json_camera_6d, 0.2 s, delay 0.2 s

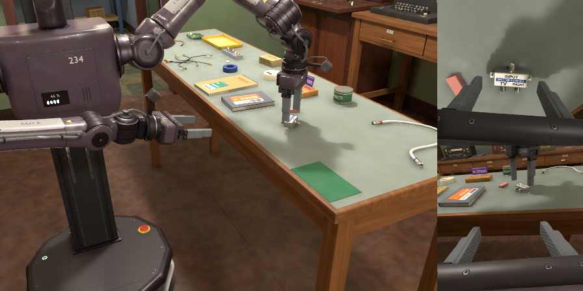R -54 -53 1094, 85 -4 52, 49 40 -77, 87. L 211 -99 1179, 2 88 47, -47 42 -77, 81. Camera 1312, -2 -88 -47
{"right": {"position": [-0.054, -0.053, 1.094], "rotation": [0.174, -0.915, -0.363, 0.489, 0.400, -0.775], "gripper": 0.087}, "left": {"position": [0.211, -0.099, 1.179], "rotation": [0.880, 0.207, -0.428, -0.475, 0.425, -0.771], "gripper": 0.081}}

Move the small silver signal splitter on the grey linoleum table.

{"right": {"position": [-0.054, -0.053, 1.094], "rotation": [0.174, -0.915, -0.363, 0.489, 0.401, -0.775], "gripper": 0.087}, "left": {"position": [0.211, -0.077, 1.190], "rotation": [0.880, 0.205, -0.429, -0.475, 0.424, -0.771], "gripper": 0.081}}
